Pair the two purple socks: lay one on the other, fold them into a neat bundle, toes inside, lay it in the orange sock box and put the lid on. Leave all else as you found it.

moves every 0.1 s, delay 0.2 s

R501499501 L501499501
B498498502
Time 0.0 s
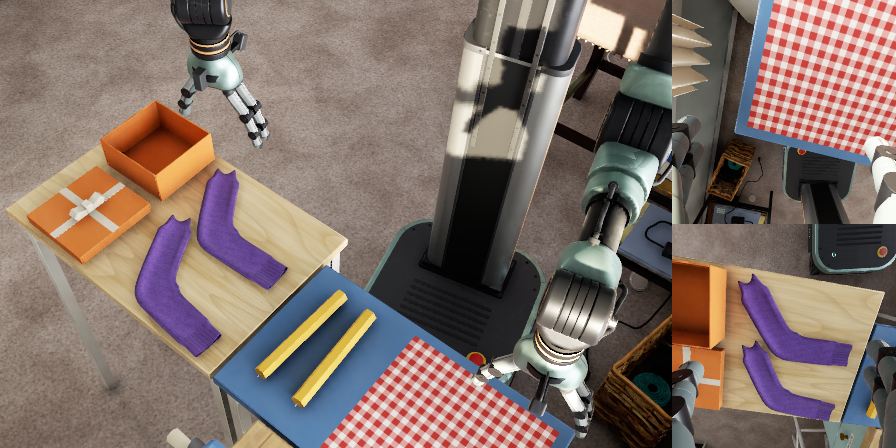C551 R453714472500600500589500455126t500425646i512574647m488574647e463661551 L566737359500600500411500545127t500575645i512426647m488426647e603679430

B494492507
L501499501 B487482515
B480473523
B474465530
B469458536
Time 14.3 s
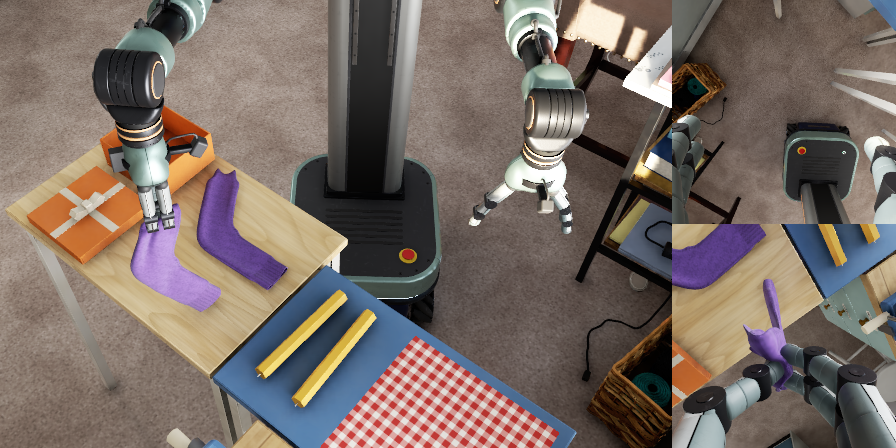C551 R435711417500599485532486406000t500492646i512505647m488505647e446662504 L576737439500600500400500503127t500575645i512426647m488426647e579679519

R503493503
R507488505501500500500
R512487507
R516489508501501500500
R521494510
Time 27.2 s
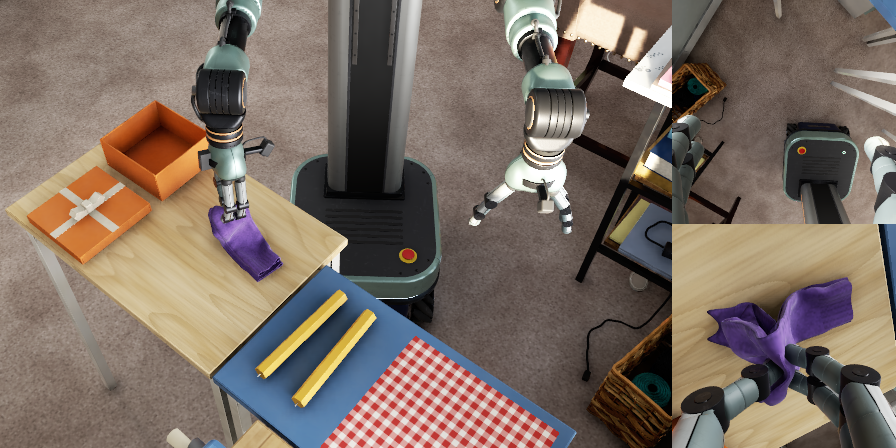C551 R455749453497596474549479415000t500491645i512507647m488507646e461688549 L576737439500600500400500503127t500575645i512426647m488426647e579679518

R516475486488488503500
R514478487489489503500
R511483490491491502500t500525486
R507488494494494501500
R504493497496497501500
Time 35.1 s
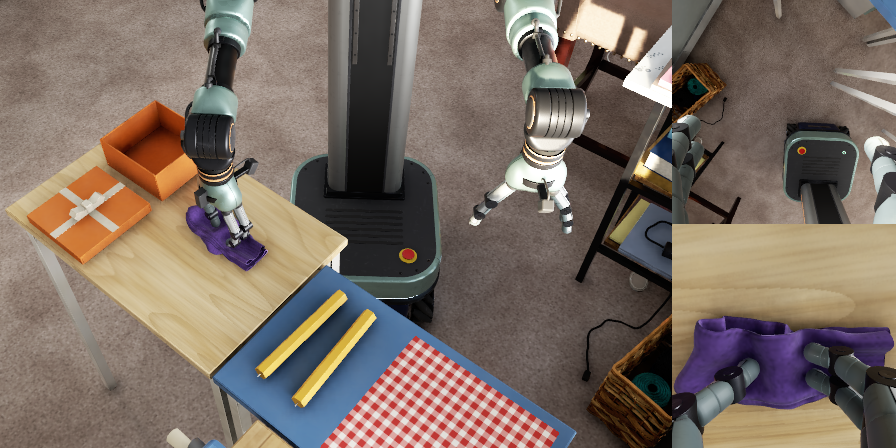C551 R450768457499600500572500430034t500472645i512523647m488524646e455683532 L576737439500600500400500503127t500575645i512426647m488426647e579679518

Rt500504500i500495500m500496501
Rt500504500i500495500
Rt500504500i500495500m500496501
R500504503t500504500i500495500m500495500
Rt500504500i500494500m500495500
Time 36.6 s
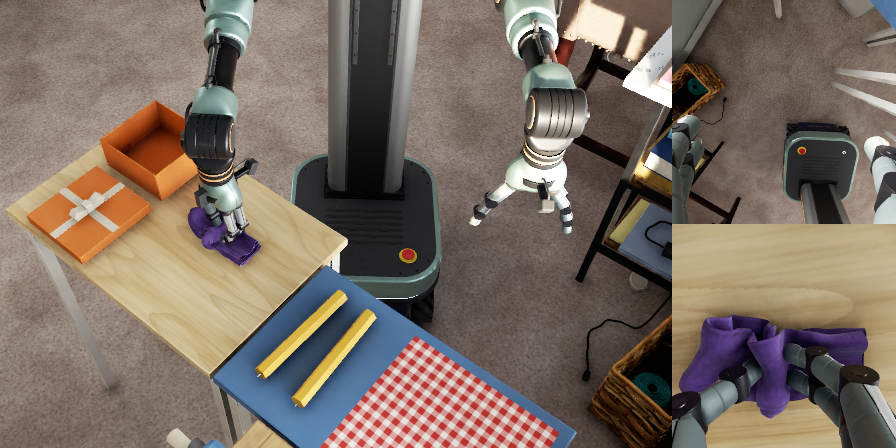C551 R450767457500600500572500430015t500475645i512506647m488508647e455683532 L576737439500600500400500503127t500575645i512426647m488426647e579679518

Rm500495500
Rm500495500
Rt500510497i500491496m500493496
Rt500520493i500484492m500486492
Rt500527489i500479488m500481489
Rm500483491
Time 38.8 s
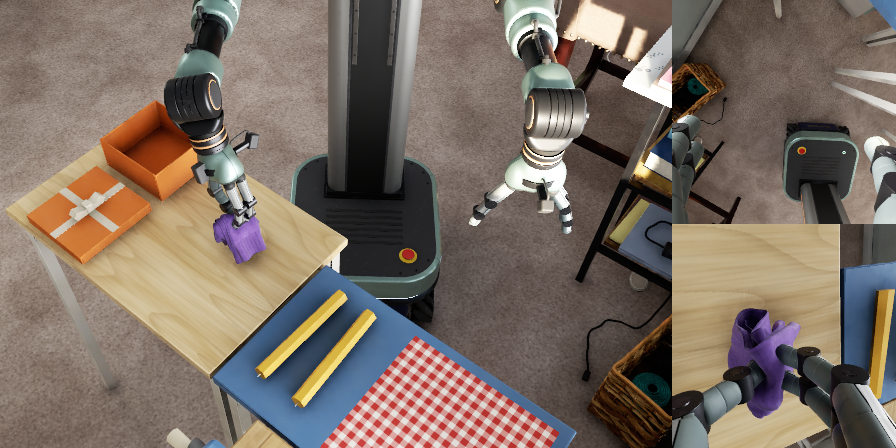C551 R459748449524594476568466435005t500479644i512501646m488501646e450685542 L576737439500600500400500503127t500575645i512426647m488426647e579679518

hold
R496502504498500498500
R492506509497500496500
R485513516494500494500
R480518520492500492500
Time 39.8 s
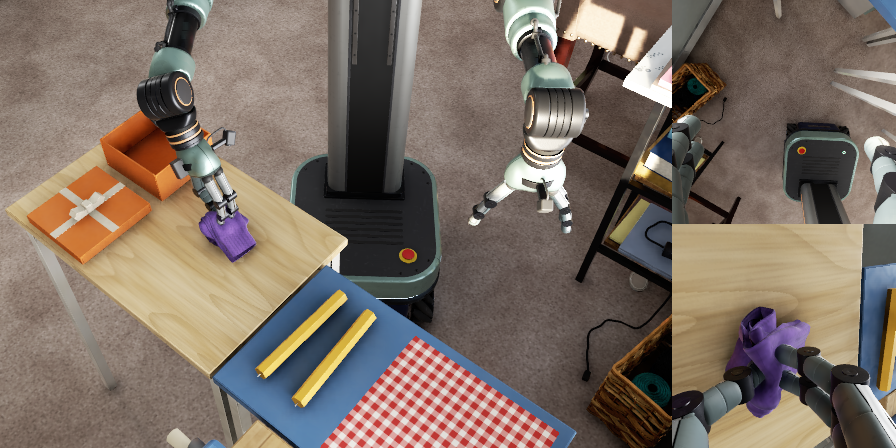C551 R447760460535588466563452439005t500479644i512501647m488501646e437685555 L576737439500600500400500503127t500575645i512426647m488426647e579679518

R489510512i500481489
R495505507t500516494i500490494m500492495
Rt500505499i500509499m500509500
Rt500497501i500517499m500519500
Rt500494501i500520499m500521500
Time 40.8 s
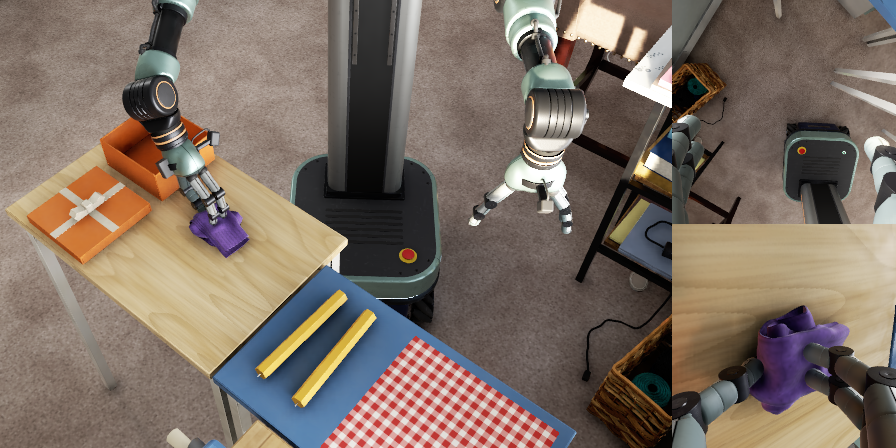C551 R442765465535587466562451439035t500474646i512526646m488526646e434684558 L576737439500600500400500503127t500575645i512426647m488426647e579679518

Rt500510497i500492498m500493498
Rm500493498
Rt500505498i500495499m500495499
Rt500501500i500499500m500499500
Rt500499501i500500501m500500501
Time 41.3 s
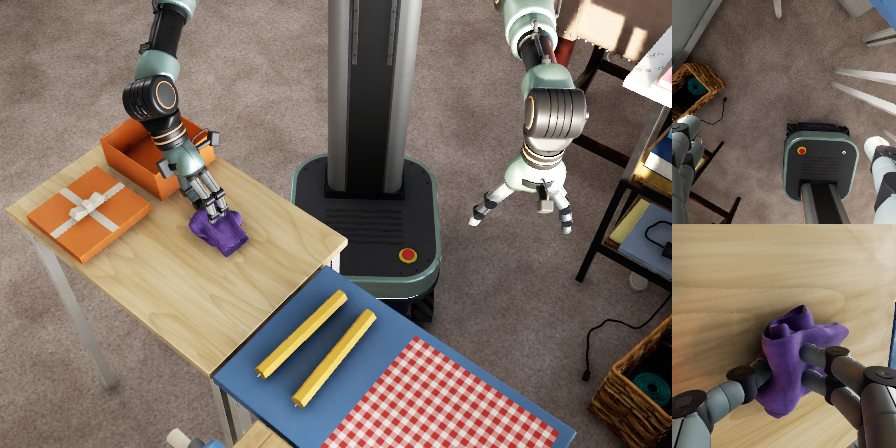C551 R442765465535587466562451439020t500482644i512519646m488520646e434684558 L576737439500600500400500503127t500575645i512426647m488426647e579679518

Rt500498502i500501501m500501501
R499496502501500501500t500492502i500506501m500507501
R498493503502500503500t500480502i500518501m500518501
R497488504505500506500t500471501i500527501m500526501
R497484505508500508500t500475500i500524500m500523500
R497479504510500510500
R498476502512500512500i500507499
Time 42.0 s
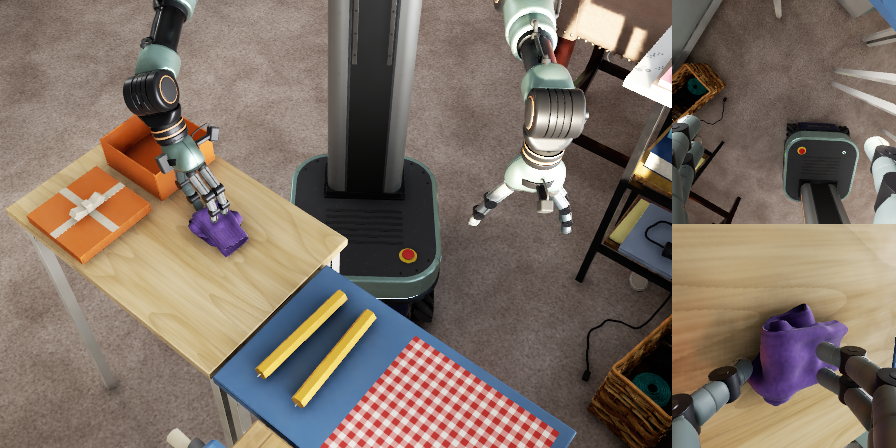C551 R440760467527592473566462436073t500454646i512544647m488545647e434684559 L576737439500600500400500503127t500575645i512426647m488426647e579679518

R503476498513500513500
R508476494513500513500
R512478490511500512500
R513480489510500511500
R510485492508500508500
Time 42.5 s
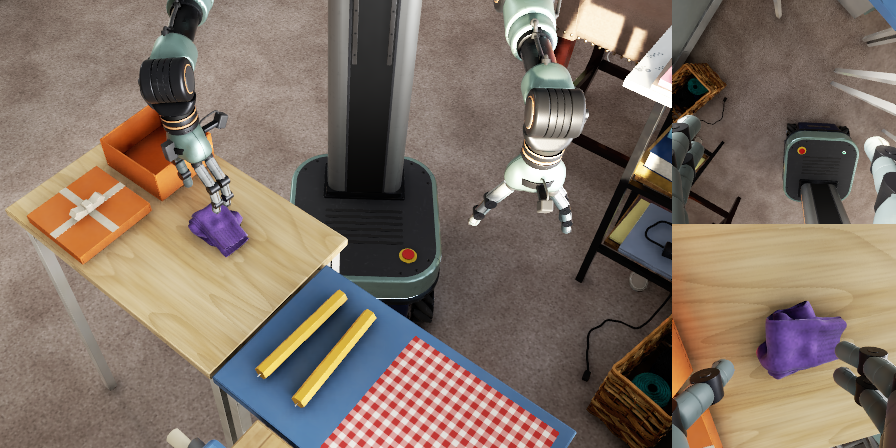C551 R442749465508599492571488431081t500450646i512549647m488548646e443685549 L576737439500600500400500503127t500575645i512426647m488426647e579679518

R507490495505500505500
R503495499502500503500
hold
hold
hold
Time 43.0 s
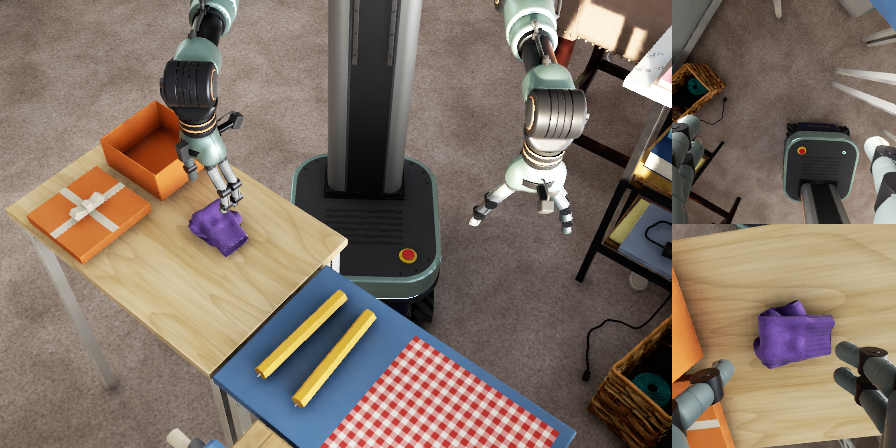C551 R445745463500600500571500430081t500450646i512549646m488548646e450685542 L576737439500600500400500503127t500575645i512426647m488426647e579679518

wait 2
R500504501
R500510501
R501520501
R501526500500500500500
R501528501
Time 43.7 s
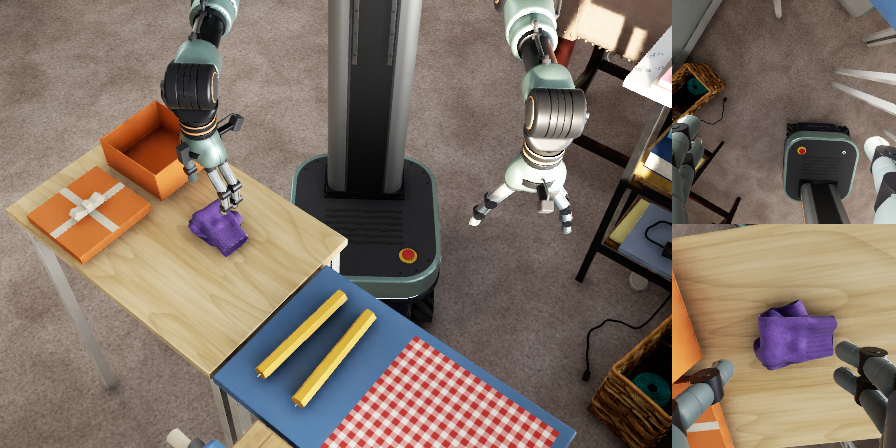C551 R445750463500600500572500430081t500450646i512549646m488548646e450685542 L576737439500600500400500503127t500575645i512426647m488426647e579679518

R501527501
R501526501
R500523501
R500518501
R500513501
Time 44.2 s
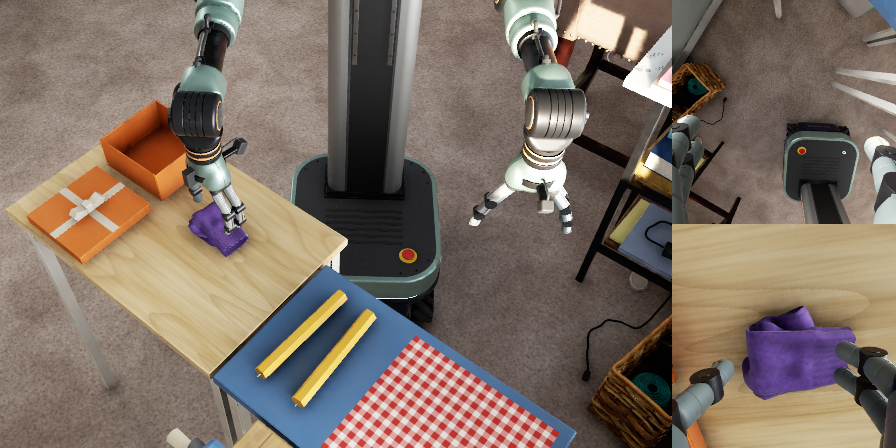C551 R445764462500600500571501430081t500450646i512549646m488548646e452685539 L576737439500600500400500503127t500575645i512426647m488426647e579679518

R500506501
hold
hold
Rt500505500i500496500m500496500
Rt500513500i500488500m500488500
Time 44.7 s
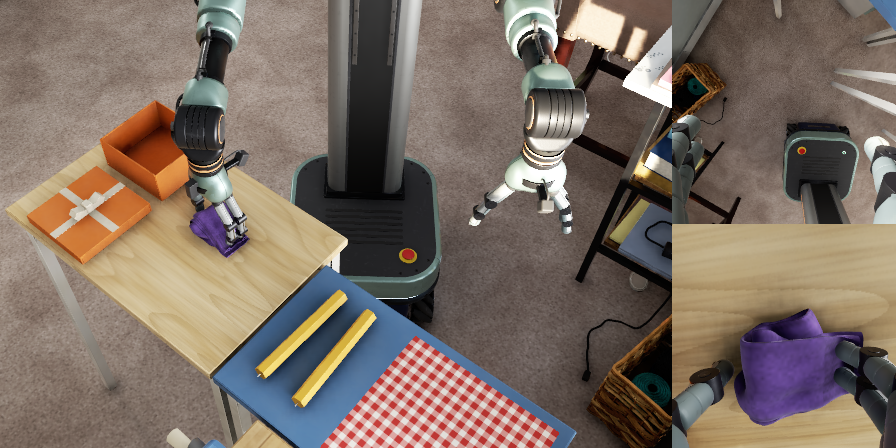C551 R445768463500600500571500430081t500450646i512549646m488548646e452685538 L576737439500600500400500503127t500575645i512426647m488426647e579679518

Ri500488500m500488500
Ri500488500m500488500
Rt500510500i500488500m500488500
Rt500511500i500488500m500488500
Rt500510498i500493499m500493499
Rt500520494i500485497m500485497
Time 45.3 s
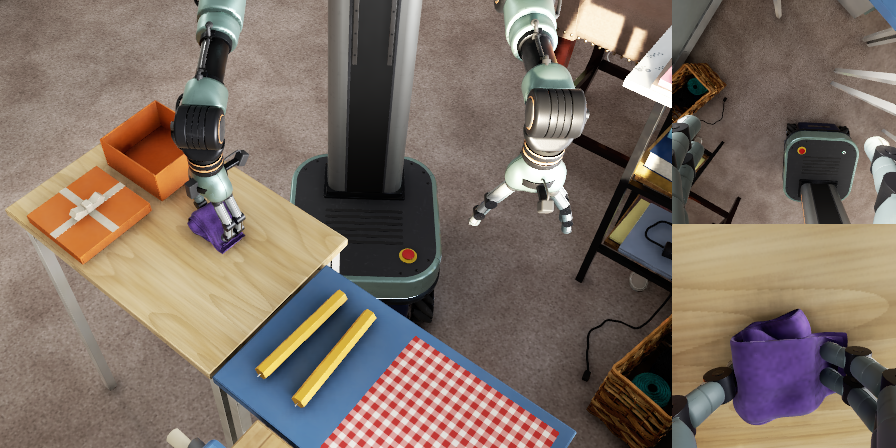C551 R445768463500600500571500430047t500467646i512531647m488531647e452685538 L576737439500600500400500503127t500575645i512426647m488426647e579679518

Rt500526490i500480494m500480494
Rt500521493i500483496m500483496
Rt500510498i500490498
Rt500503501i500496500m500495500
Rt500501502i500498501m500497501
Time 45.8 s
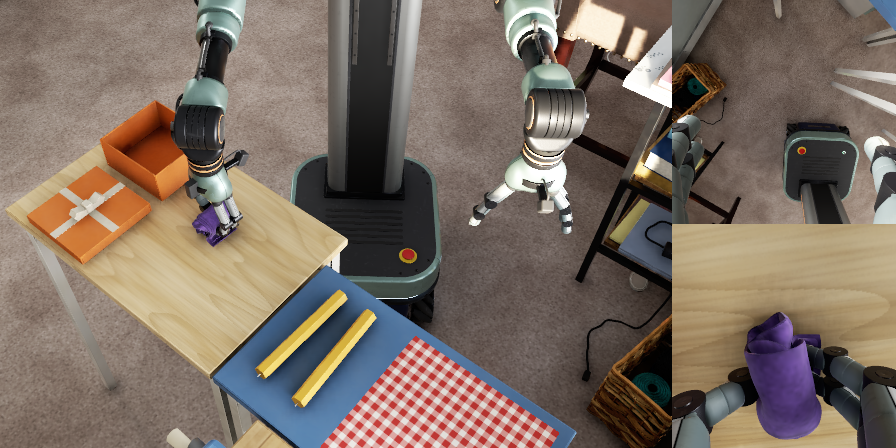C551 R445768463500600500571500430017t500484643i512517645m488519645e452685538 L576737439500600500400500503127t500575645i512426647m488426647e579679518

Rt500500501i500499501m500498501
Rt500500501i500499501m500498500
Ri500499500
R500498501t500499501i500499500m500498500
R500492501
R500483502i500500501m500499500
R498470504
R495460508
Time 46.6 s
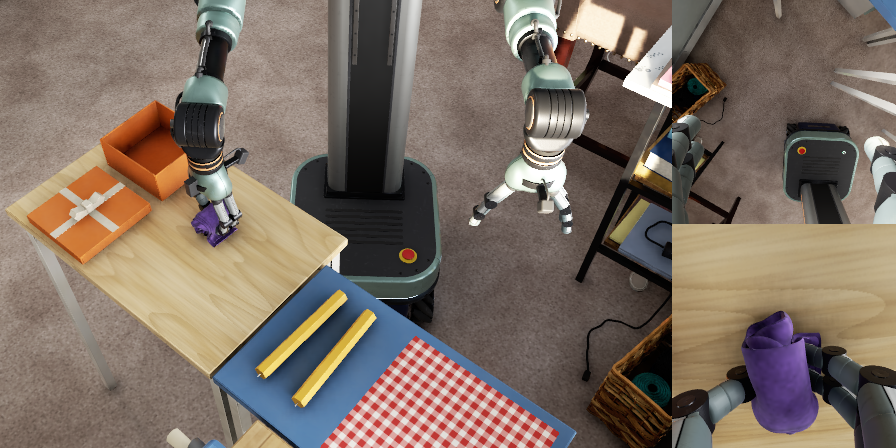C551 R445763463500600500571500430022t500481645i512519647m488520647e452685540 L576737438500600500400500503127t500575645i512426647m488426647e579679518

R490454513t500501500
R485456521i500499499
R478464531501499500500
R472476538501497500500
R469488543501496500500
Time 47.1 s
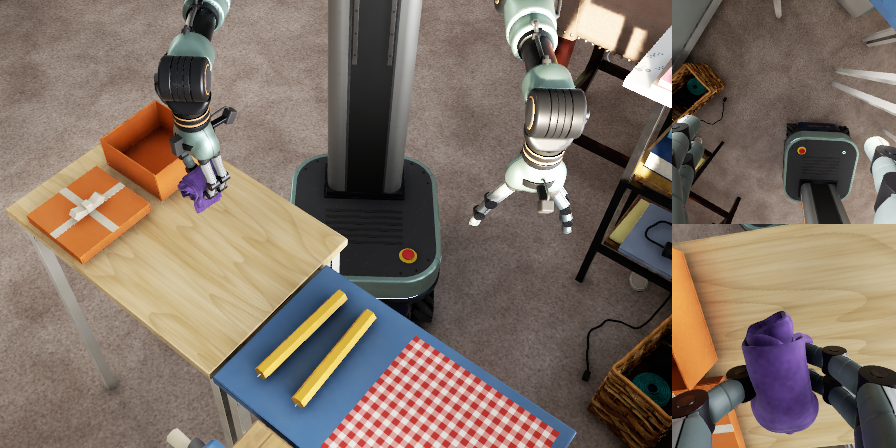C551 R439744471499600500572500430022t500480646i512519647m488520647e443686551 L576737439500600500400500503127t500575645i512426647m488426647e579679518

R468497545500496499500
R467501545500497499500
R467501545500497500500t500501500
R471500541500497500500
R476500535500497500500
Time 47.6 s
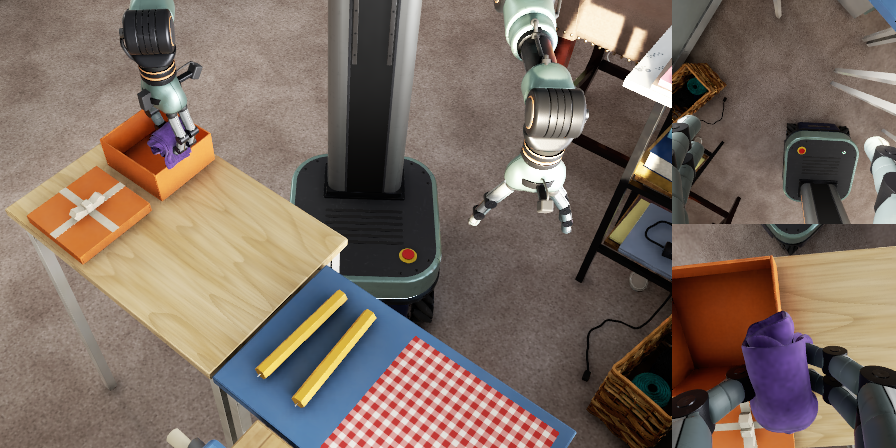C551 R422741494499600500576500435023t500480646i512519647m488520647e417675573 L576737439500600500400500503127t500575645i512426647m488426647e579679518

R482499526501498500500
R490499515
R496499507500499500500
hold
hold
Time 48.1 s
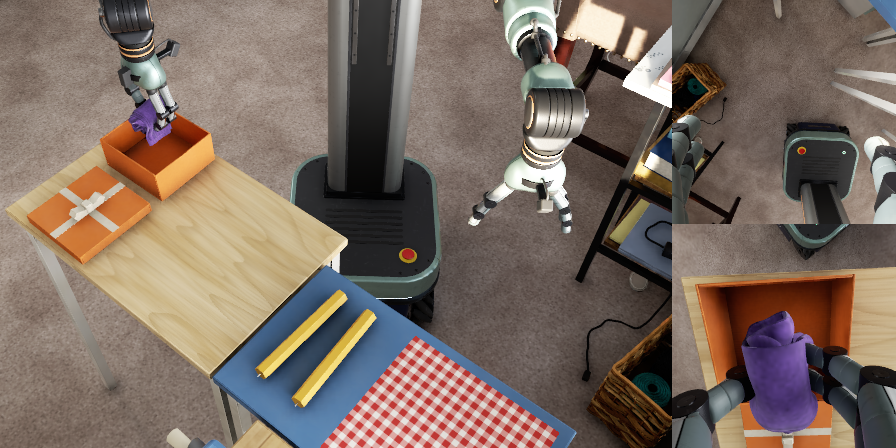C551 R414742505500600500578501438023t500480646i512519647m488520647e404661581 L576737439500600500400500503127t500575645i512426647m488426647e579679518

hold
hold
R501505501
R501512501
R500523501
R500531501
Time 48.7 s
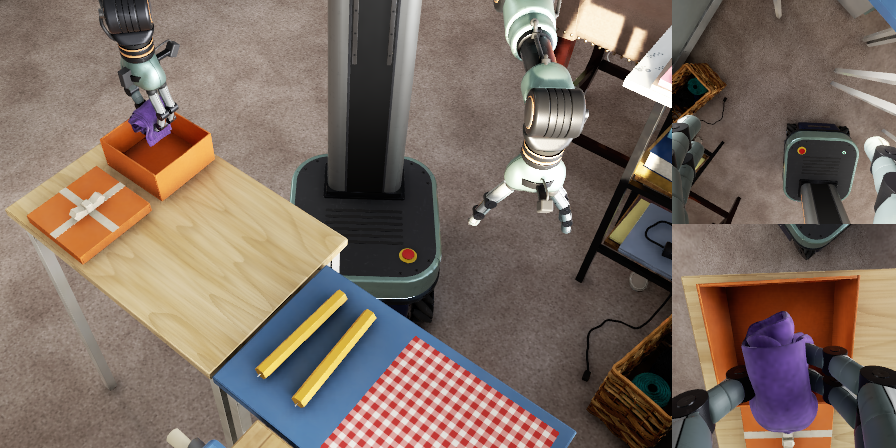C551 R414744505500600500578500438023t500480646i512519647m488520647e406663581 L576737439500600500400500503127t500575645i512426647m488426647e579679518

R501534501
R501532501
R499526502
R497522504
R497516504
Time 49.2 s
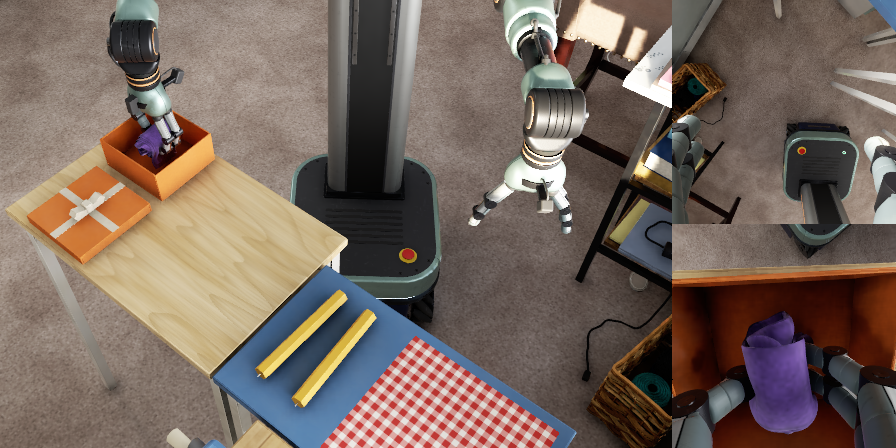C551 R414762505500600500579500438023t500480646i512519647m488520647e418673579 L576737439500600500400500503127t500575645i512426647m488426647e579679518

R498512503
R499507503t500497500i500504500m500503500
Rt500488500i500512500m500511500
Rt500483499i500517500m500516500
Rt500484499i500515500m500515500
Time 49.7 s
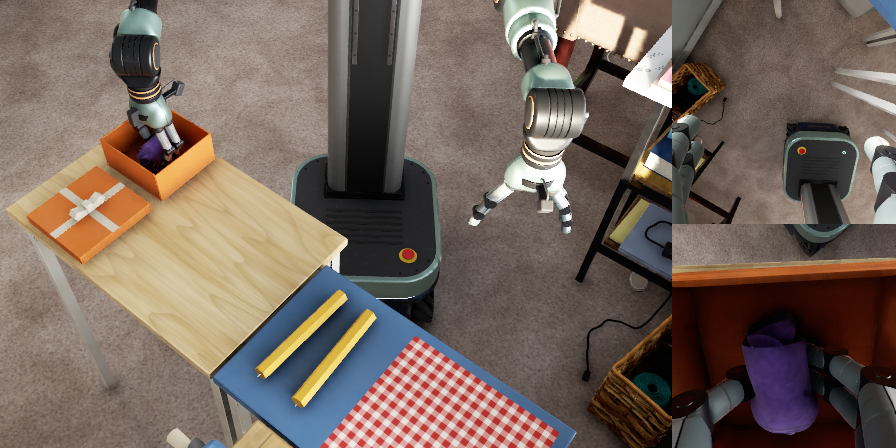C551 R413766506500600500579500438035t500473646i512525647m488526647e420675579 L576737439500600500400500503127t500575645i512426647m488426647e579679518

Rt500491499i500509500
Rm500504500
hold
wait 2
R500493500
R500485500
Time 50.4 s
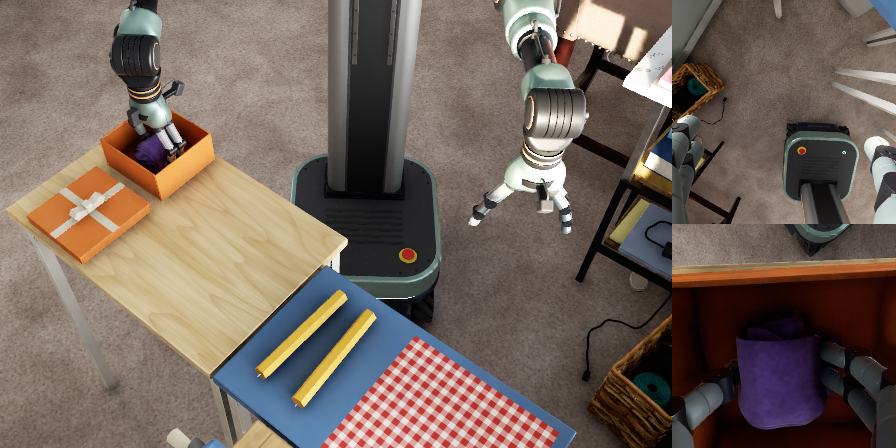C551 R413766506500600500579500438058t500461645i512536647m488537647e420675579 L576737439500600500400500503127t500575645i512426647m488426647e579679518

R500473500
R500462501
R499456499
R496458494t500504500i500496500m500496500
R487471481t500512500i500488500m500488500
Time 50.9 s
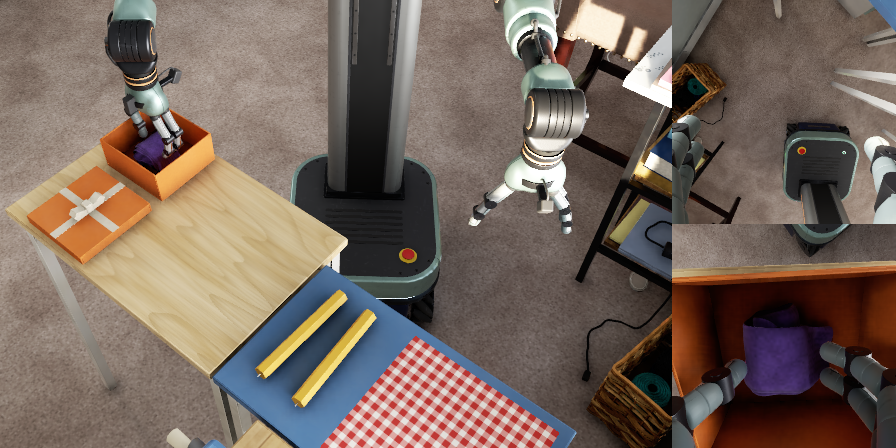C551 R412752506499600500579501438058t500461645i512537647m488537647e410667581 L576737439500600500400500503127t500575645i512426647m488426647e579679518

R476485467
R470494459500501499500t500504500i500497500m500497500
R469496457500501500500t500512497i500491498m500491498
R468497456t500502500i500498500m500497500
R469499459t500510498i500491498m500491498
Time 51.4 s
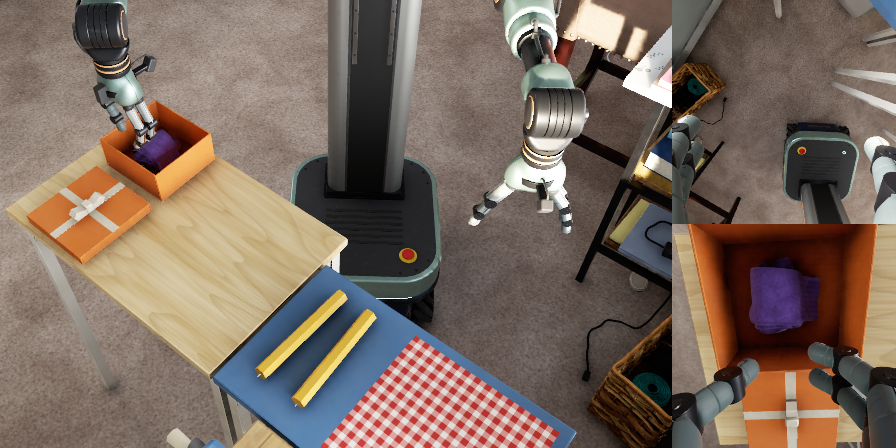C551 R400744489500600500578500437038t500472645i512527646m488528647e406667567 L576737438500600500400500503127t500575645i512426647m488426647e579679518

R472506463500501501500t500497502i500501501m500501501
R477513468
R484515478m500503501
R491511488
R496505496499500501500
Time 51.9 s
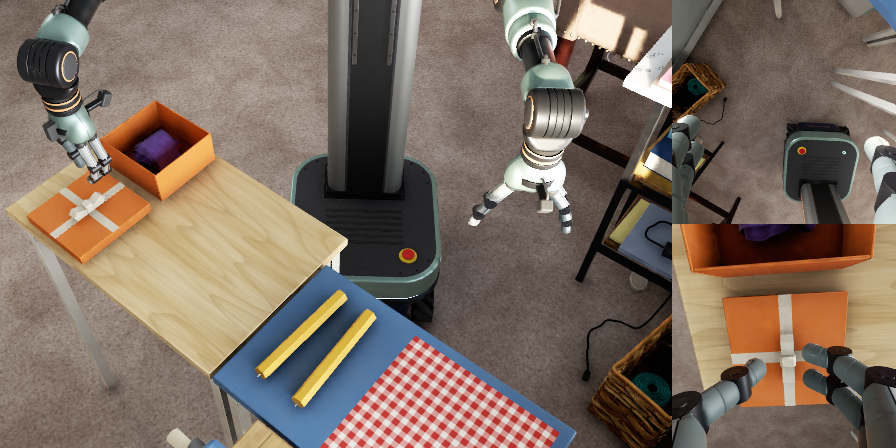C551 R386748471500600501577500437033t500474646i512524647m488524647e413670544 L576737438500600500400500503127t500575645i512426647m488426647e579679518

hold
R501499502
hold
R501500501
R501503500
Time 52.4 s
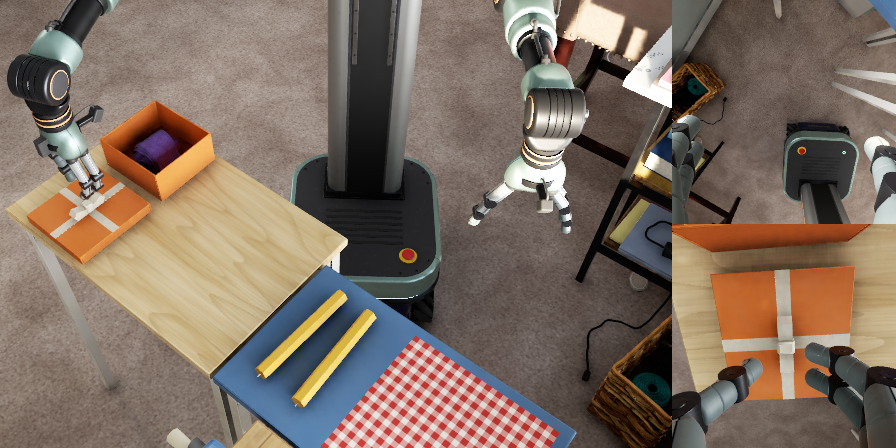C551 R385750470500600500577500437034t500474646i512525647m488525647e414670542 L576737439500600500400500503127t500575645i512426647m488426647e579679518

R501507500
R501515500
R501520500
R501522500
R501519501
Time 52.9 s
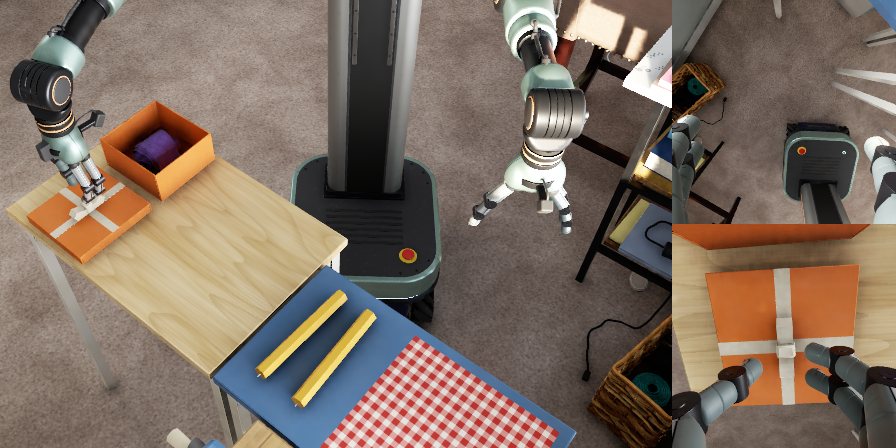C551 R385755470500600500577500437034t500474646i512525647m488525647e417671538 L576737439500600500400500503127t500575645i512426647m488426647e579679518

R501515501
R501510501
R500504501
hold
R501499501
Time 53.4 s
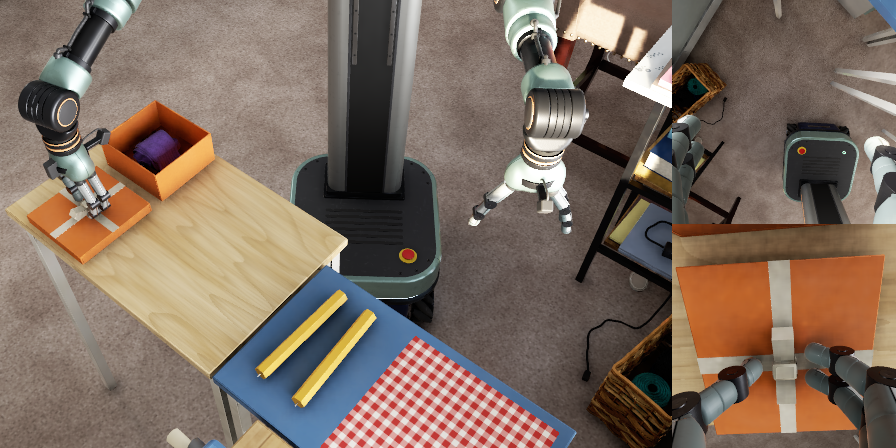C551 R385763470500600500577500437034t500474646i512525647m488525647e419671533 L576737439500600500400500503127t500575645i512426647m488426647e579679518

Rt500505500i500496500m500496500
Rt500506500i500495500m500495500
Rt500506500i500495500m500495500
Rt500506500i500495500m500495500
Rt500506500i500495500m500495500
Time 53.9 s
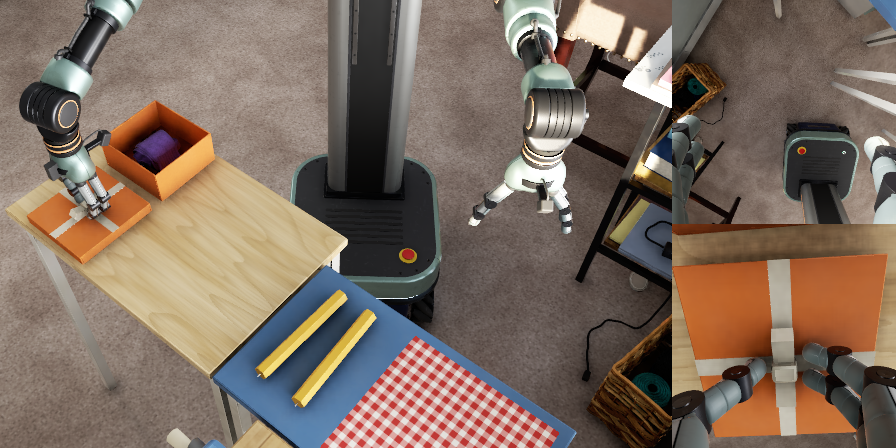C551 R385763470500600500577500437024t500479646i512521647m488520647e419671533 L576737439500600500400500503127t500575645i512426647m488426647e579679518

Rt500506500i500495500m500495500
Rt500506500i500495500m500495500
Rt500501500i500495500m500500499
Rt500503499i500499500m500498499
Rt500512495i500493497m500491497
Rt500521490i500486494m500483494
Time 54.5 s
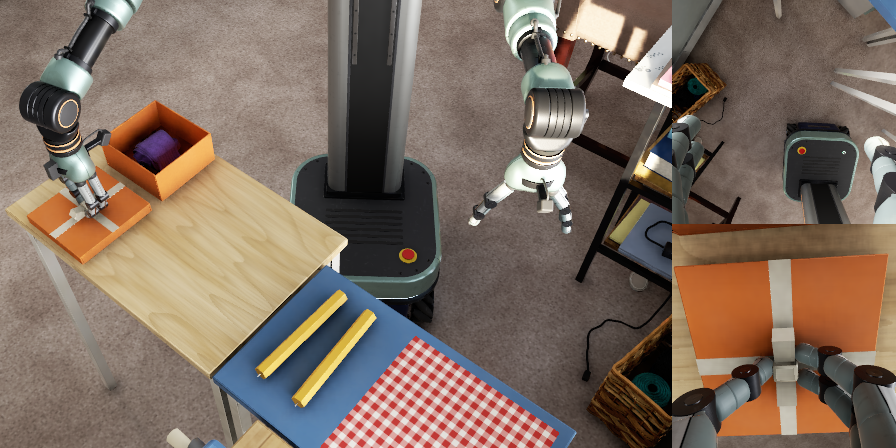C551 R385763470499600500577501437015t500484646i512515647m488517647e419671533 L576737439500600500400500503127t500575645i512426647m488426647e579679518

Rt500527486i500480491m500478491
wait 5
R501498500
hold
hold
hold
R501492501
R501483501
R500470502
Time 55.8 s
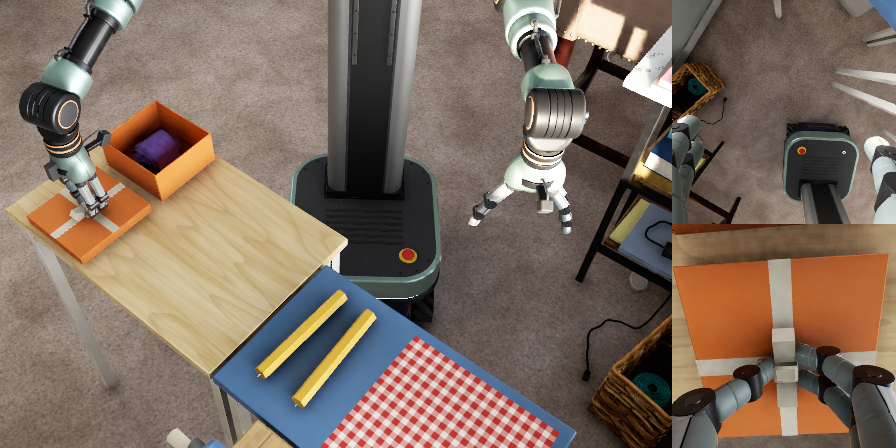C551 R385763469500600500577500437013t500485645i512514646m488516647e419671534 L576737439500600500400500503127t500575645i512426647m488426647e579679518

R500459502
R502453504
R505456506500503500500
R507471509500509500500
R509488512500516499500
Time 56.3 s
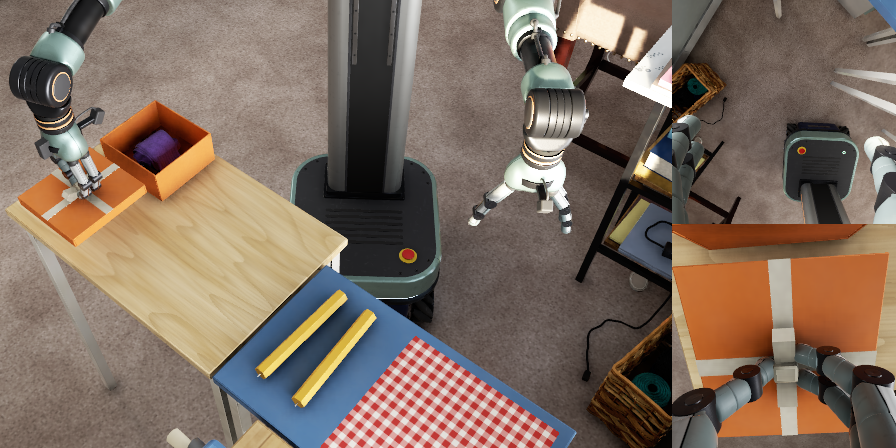C551 R386743470499600500576501436013t500485645i512514646m488516647e411669545 L576737439500600500400500503127t500575645i512426647m488426647e579679518

R511497514501519499500
R513498516500520500500
R513498517500520500500
R513499517500520500500
R513499517500519499500
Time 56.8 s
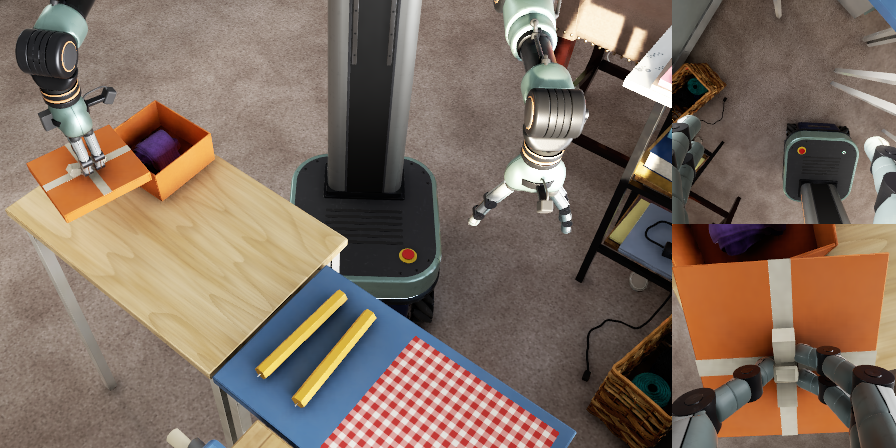C551 R391740476499600500555501416013t500485645i512514646m488516647e408668554 L576737438500600500400500503127t500575645i512426647m488426647e579679518

R513499517500520499500
R512499516500519500500
R513499517500520500500
R513499517500520500500
R513498517500520500500
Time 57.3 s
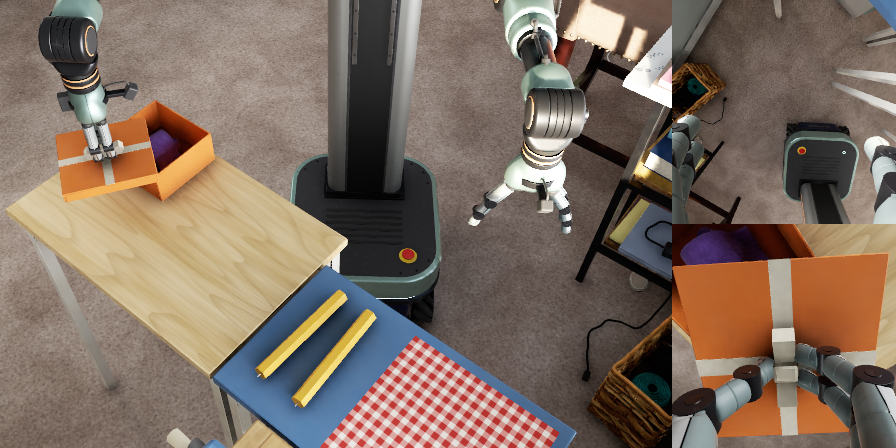C551 R398741485500600500519500402013t500485645i512514646m488516647e406667563 L576737439500600500400500503127t500575645i512426647m488426647e579679518

R513498517500519500500
R513499517500520500500
R513499516500520500500
R513499516500519500500
R513499517500519499500
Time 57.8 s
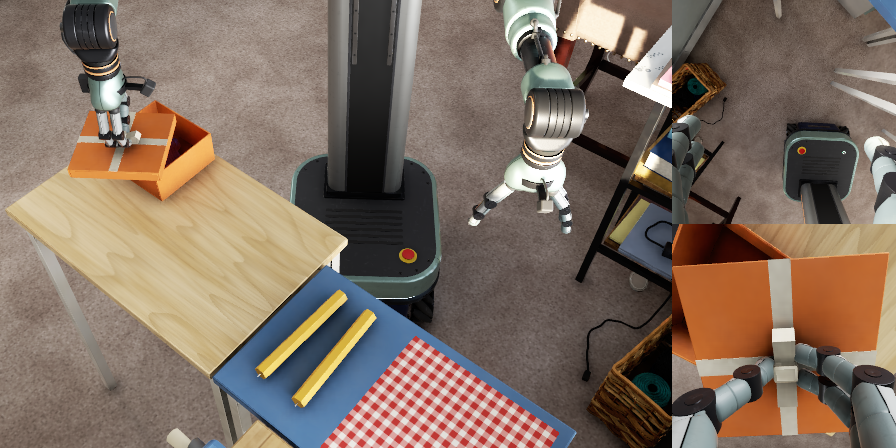C551 R404741493500600500487500401013t500485645i512514646m488516647e404664571 L576737439500600500400500503127t500575645i512426647m488426647e579679518

R512499517500519499500
R513498517500520500500
R513498516500520500500
R511499514500518500500
R509501512500515500500
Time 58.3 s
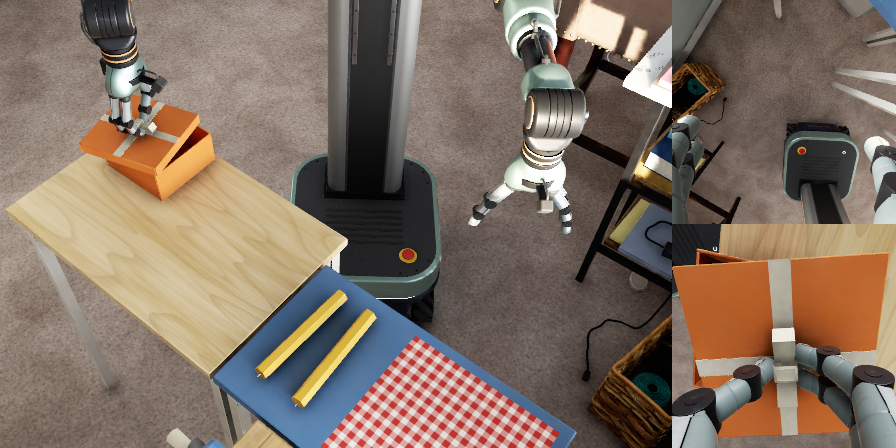C551 R411740502500600500450500413013t500485645i512514646m488516647e402660578 L576737439500600500400500503127t500575645i512426647m488426647e579679518

R506505508500509500500
R504509505
R502507503
R501501501500500500500
hold
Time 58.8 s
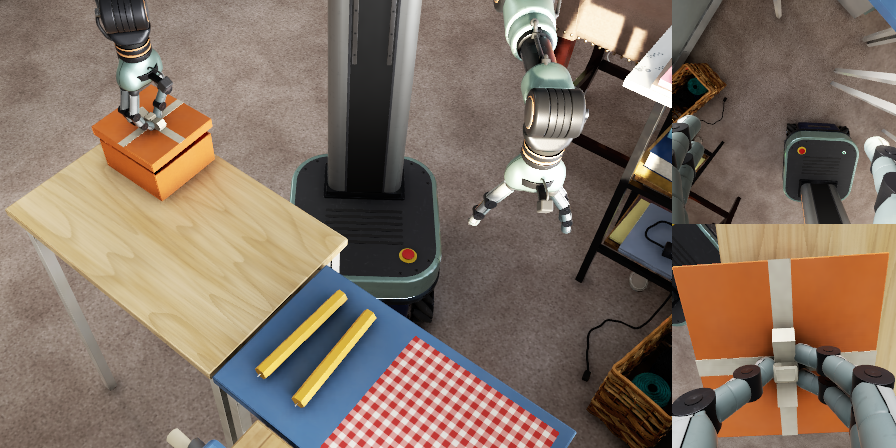C551 R413743505500600500438500421013t500485645i512514646m488516647e404661581 L576737439500600500400500503127t500575645i512426647m488426647e579679518

hold
R501500500
R501502499
R501504499
R501505500
R501506501
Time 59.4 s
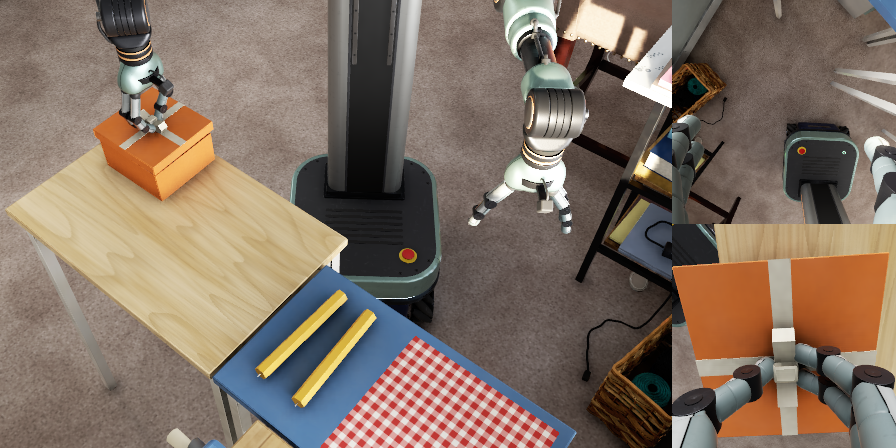C551 R413744505500600500438501421013t500485645i512514646m488516647e406663580 L576737439500600500400500503127t500575645i512426647m488426647e579679518

R501507501
R501507501
R501507501
R501506501
R501506501
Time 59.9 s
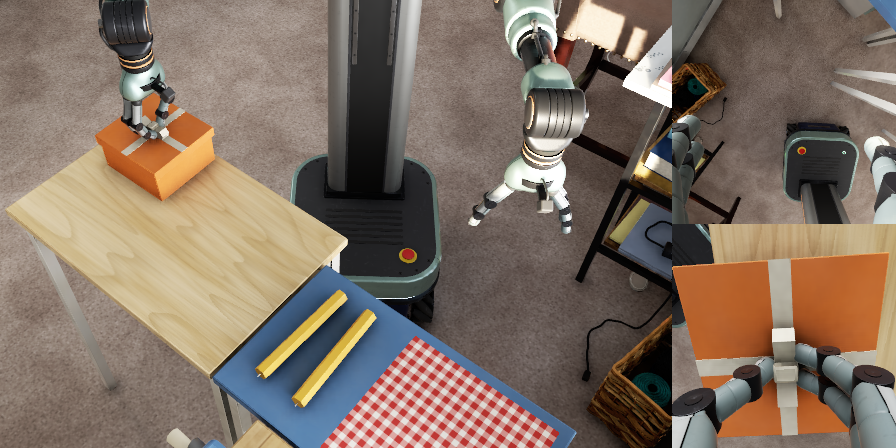C551 R413749505501600500438501421013t500485645i512514646m488516647e409666580 L576737439500600500400500503127t500575645i512426647m488426647e579679518

R501504501
hold
hold
hold
Rt500519491i500485493m500484494
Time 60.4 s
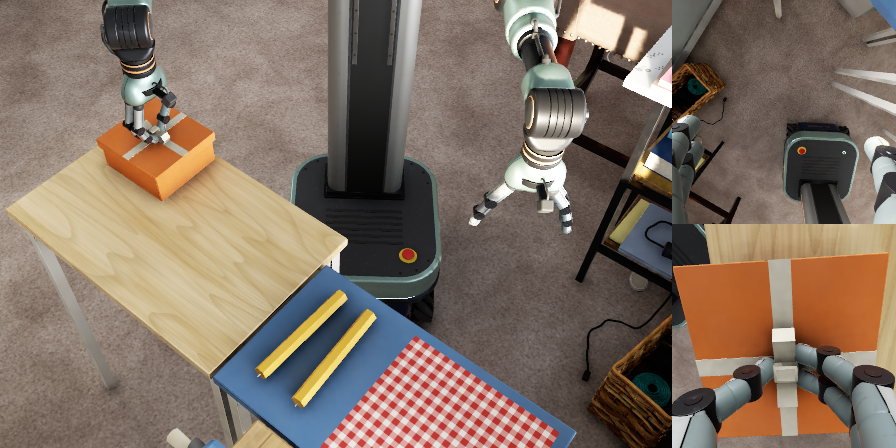C551 R414750504500600500438500421013t500486645i512514646m488516646e410667580 L576737439500600500400500503127t500575645i512426647m488426647e579679518

Rt500507497i500495498m500494498
Rt500499500i500501500m500501500
Rt500498500i500502500m500502500
Rt500497500i500503500m500503500
Rt500496500i500504500m500504500
Rt500491500i500507500m500508500
Rt500491500i500508500m500508500
Rt500491501i500508501m500508501
Rt500493501i500507501m500506501
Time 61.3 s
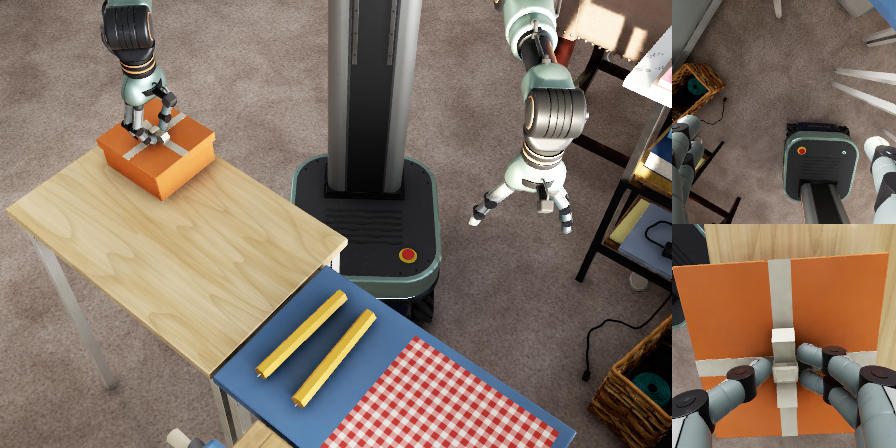C551 R414750504500600500438500421026t500478645i512521646m488522646e410667580 L576737439500600500400500503127t500575645i512426647m488426647e579679518

R500500502t500490500i500511500m500510500
R500496502t500481499i500520500m500520500
R500490501t500479498i500522499m500523499
R501479501t500490500i500512500m500511500
R504469501i500504500m500502500
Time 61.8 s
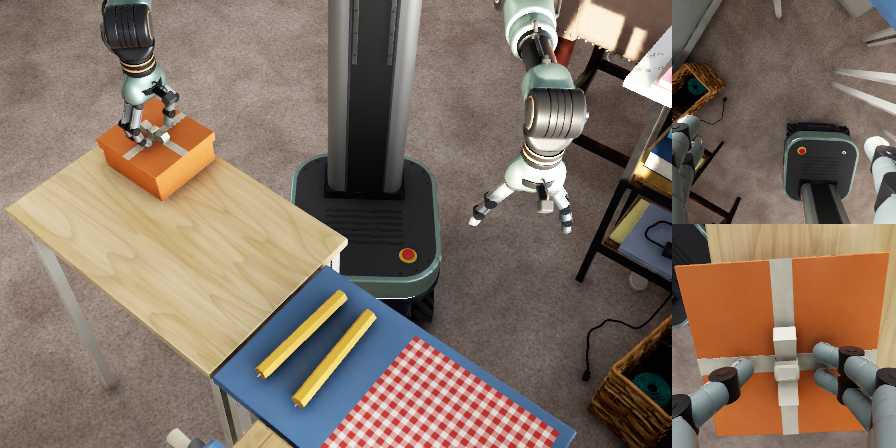C551 R414749505500600500438500421063t500459645i512539646m488540646e409666580 L576737439500600500400500503127t500575645i512426647m488426647e579679518

R513465502t500494501i500506501m500505501
R523466503t500485501i500514501m500514501
R531469503t500480500i500519500m500520500
R537471503t500474499i500522500m500522500
R536475503t500481500i500515500m500515500
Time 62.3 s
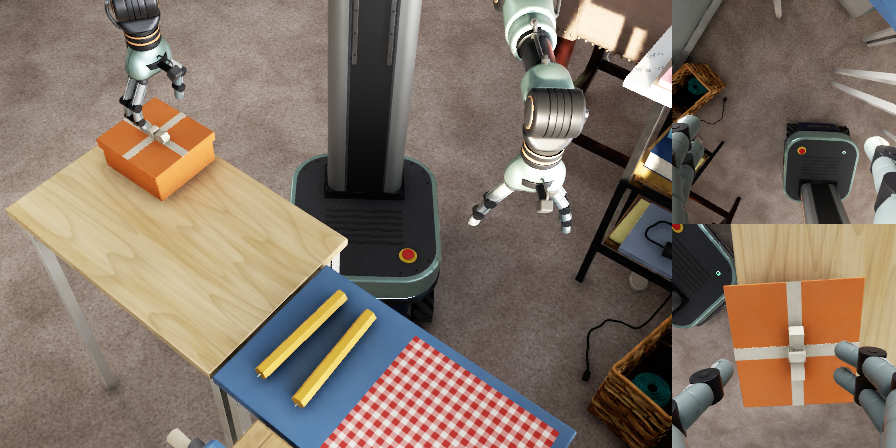C551 R422733505500600500438500421095t500443646i512555647m488555647e402659581 L576737439500600500400500503127t500575645i512426647m488426647e579679518

R531479503t500490500i500510500m500510500
R523484502t500497500i500506499m500506499
R514491501
R506496501m500502500
R502498501i500501500
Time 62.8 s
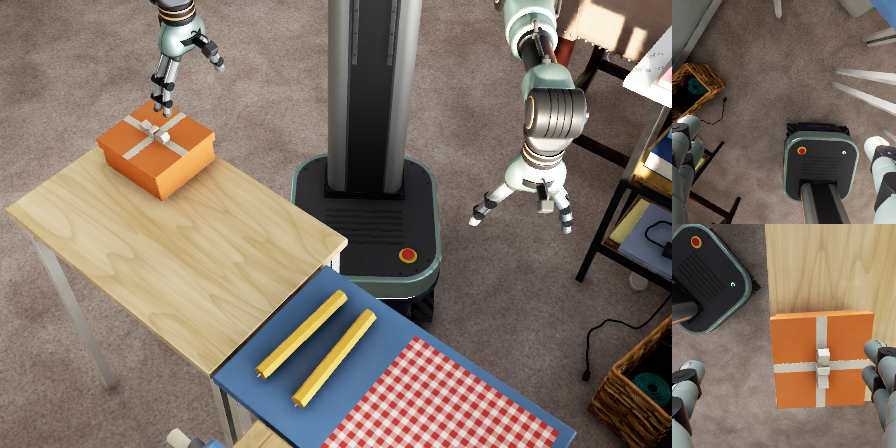C551 R436723506500600500438500421126t500425646i512573647m488573647e411668581 L576737439500600500400500503127t500575645i512426647m488426647e579679518

hold
hold
hold
hold
hold
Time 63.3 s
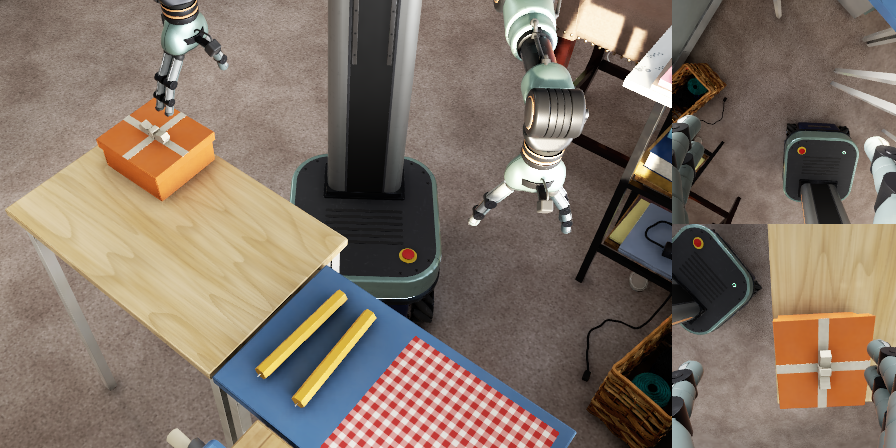C551 R436723506500600500438501421126t500425645i512574646m488574647e412668581 L576737439500600500400500503127t500575645i512426647m488426647e579679518

hold
hold
hold
hold
